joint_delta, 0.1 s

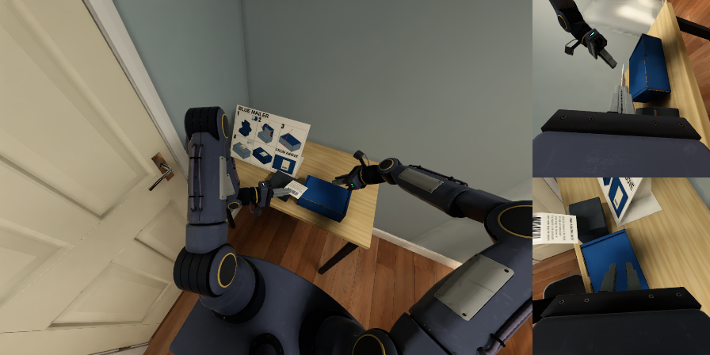R joints 10 55 24 79 -4 38 110, 598 -29 167, 16 61 -78, 96 -28 -2, 16. L joints 14 50 -19 126 -76 -79 93, 447 143 167, 63 -76 -14, -19 3 -98, 0. Torso joints 577. Base. Camera 41 34 784, 55 28 -79, 45 -89 0

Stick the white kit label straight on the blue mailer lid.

R555524545523526432457500 L444538547496606538466499
